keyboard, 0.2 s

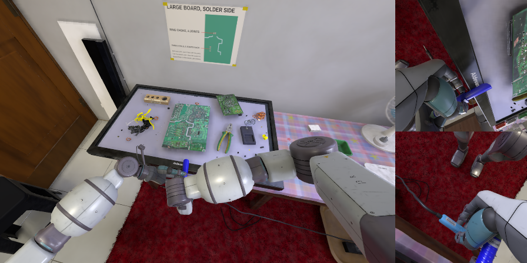R -41 801 243, 8 72 69, -10 70 -71, 13, tips 20 42 153, 30 75 154, 6 76 155. L -71 711 297, 100 2 -3, 2 -100 -1, 23, tips 22 -39 153, 30 -84 155, 6 -80 156. Base. Head 0 52. Camera 1323, 0 78 62, 100 0 0

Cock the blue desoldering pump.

R> x13 L> f1 s1 l1 thumb 0 2 0 index 0 -1 -1 middle 0 -1 0
